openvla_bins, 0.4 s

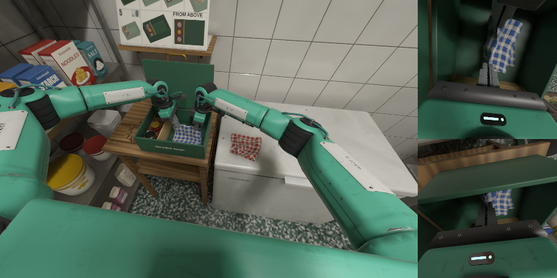R -64 -57 774, -26 61 75, -11 75 -65, 2. L -161 -72 784, 25 66 71, -14 75 -65, 3. Base. Head 9 52. Camera 653, 0 -62 -79

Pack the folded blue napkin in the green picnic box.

130 130 146 148 130 126 0 130 130 146 147 131 126 1 128 128 128 128 128
